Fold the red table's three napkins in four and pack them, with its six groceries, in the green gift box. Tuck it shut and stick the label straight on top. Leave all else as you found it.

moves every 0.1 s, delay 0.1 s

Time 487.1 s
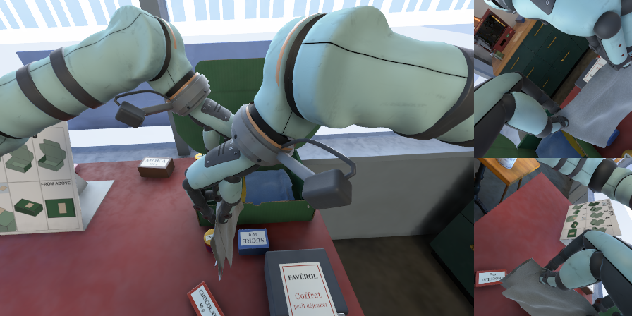C538 R491558292500600500401500513000t512534605i514546606m505538553e585531282 L495558316500600500401500513000t513470604i515458605m505462553e408536296 E508524

hold
hold
hold
hold
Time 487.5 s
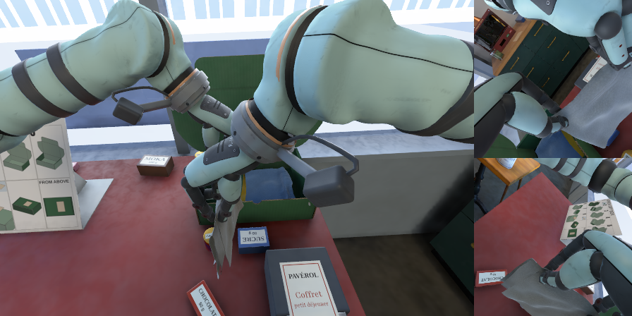C538 R491557291500600500401500513000t512534605i514546606m505538553e585531281 L494557316500600500401500513000t513470604i515458605m505462553e408536296 E508524

hold
R500500505 L500499505501500500500
R500499512501499500500 L499499512503499500500
R500499519503498500500 L499500519504498500500
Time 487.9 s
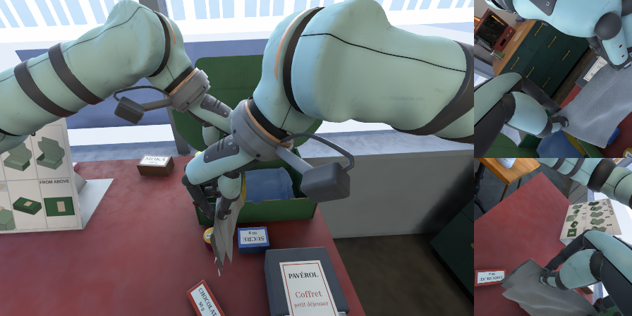C538 R491557293500600500401500513000t512534605i514546606m505538553e584531282 L494557318500600501401500513000t513470604i515458605m505462553e408536296 E508524

R500500523503498500500 L499500524505498500500
R500500526503497500500 L498499526506498500500
R500499526503497500500 L497499526506497500500
R499499525503498500500 L497499526506497500500
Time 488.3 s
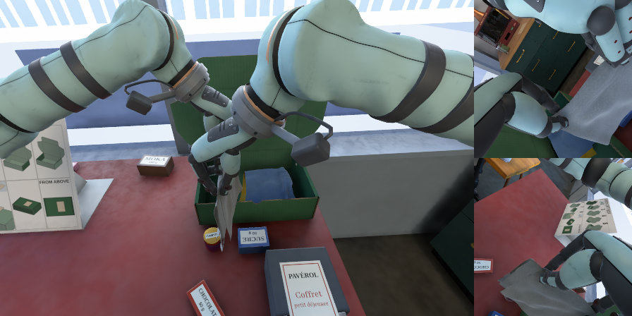C538 R491557303500600503400500509000t512534605i514546606m505538553e582534283 L494558327500600508401499510000t513470604i515458605m505462553e410537297 E508524

R499499526504498500500 L498499526506497500500
R499499526504498500500 L498499526506497500500
R500499526504498500500 L497499526506498500500
R500499526504497500500 L497499526506498500500
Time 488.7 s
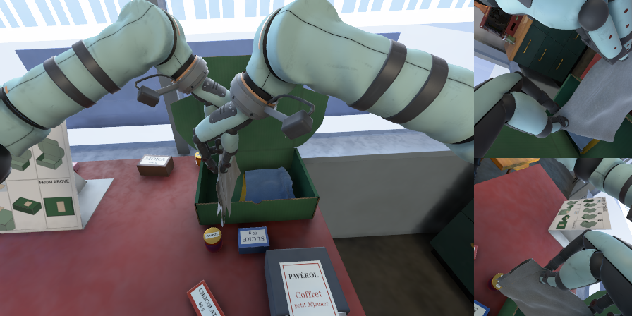C538 R491558316500600508400500505000t512534605i514546606m505538553e577536285 L492558341500599517400499505000t513470604i515458605m505462553e413538299 E508524

R499499527504497500500 L497499527506497500500
R498500530504498500500 L496500529506497500500
R497501531504498500500 L496501531507498500500
R497502532504498500500 L496503532507498499500
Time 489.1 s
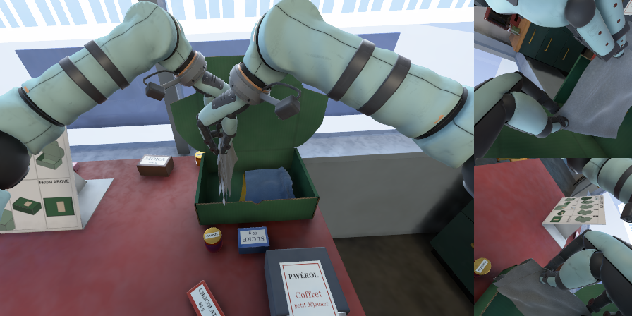C538 R490558330500599513400500501000t512534605i514546606m505538553e571538287 L490558355499597525400498502000t513470604i515458605m505462553e417540300 E508524

R497503531504498500500 L495504531506497499500
R497503527505498500500 L495504527506497500500
R497504522505498500500 L496505521506498500500
R497506513504499500500 L496506513506498500500
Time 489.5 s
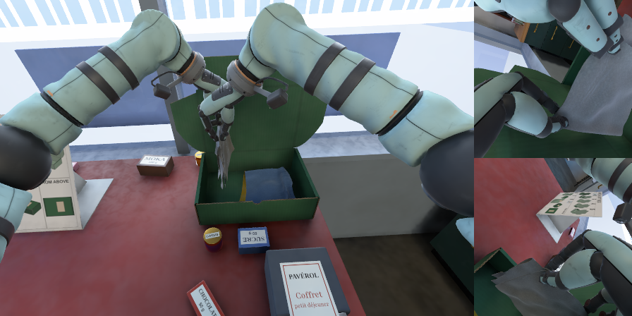C538 R488560343499598518400500498000t512534605i514546606m505538553e561540288 L488560368499594533400499498000t513470604i515458605m505462553e422542302 E508524

R497508506504499500500 L497508506505499500500
R498514503 L497514503503499500500
R498521501502500500500 L497521502502499500500
R497527500502500500500 L498527501e495515500
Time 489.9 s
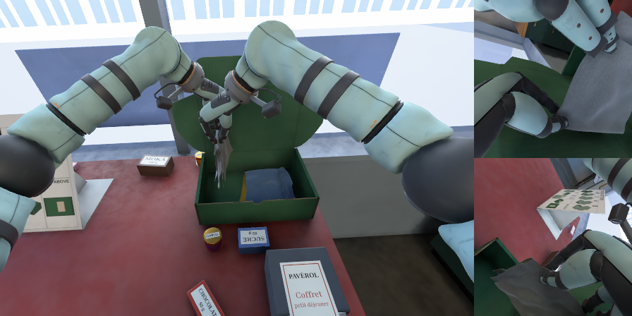C538 R487566347499598522400500496000t512534605i514546606m505538553e557542289 L486566372498592538400500496000t513470604i515458605m505462553e421545302 E508524

R498530500502500500500 L498530500501500500500e495516499
R499526499 L498526499e497516500
R499518498 L499518498e500512500
R500509498501500500500 L500510498e502507501
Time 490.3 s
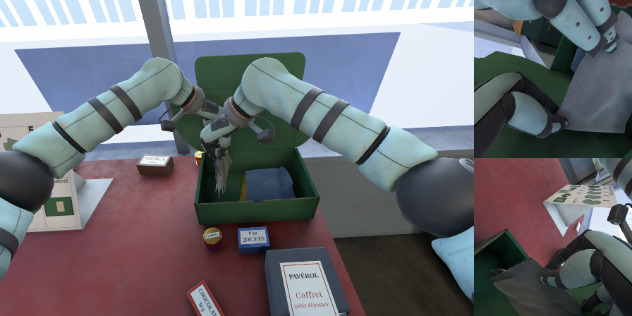C539 R486578347499597524400500497000t512534605i514546606m505538553e559550289 L485578372498592539400500496000t513470604i515458605m505462553e418551301 E508524

R500501497
hold
hold
hold
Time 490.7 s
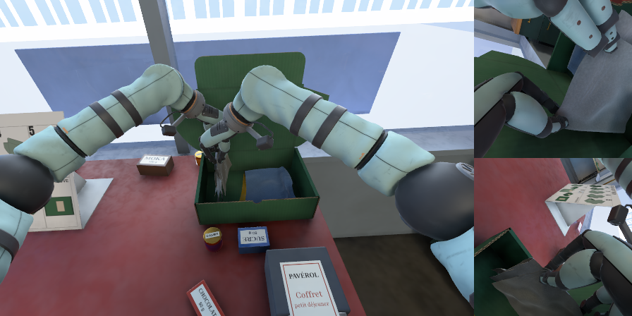C538 R485580347499597524400500496000t512534605i514546606m505538553e559552289 L485580372498592539400500496000t513470604i515458605m505462553e417553301 E508524

hold
R502498498 L501498498
L502498498
hold
hold
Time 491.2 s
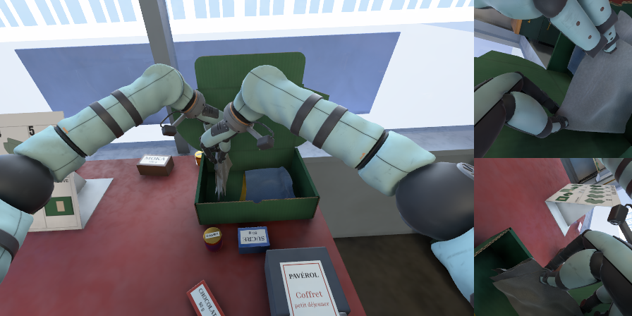C538 R486580347499597524400500496000t512534605i514546606m505538553e559552289 L485580372498592539400500496000t513470604i515458605m505462553e418553301 E508524

hold
R499503497 L499503498
R498508496 L497508496
R498513496 L498513496
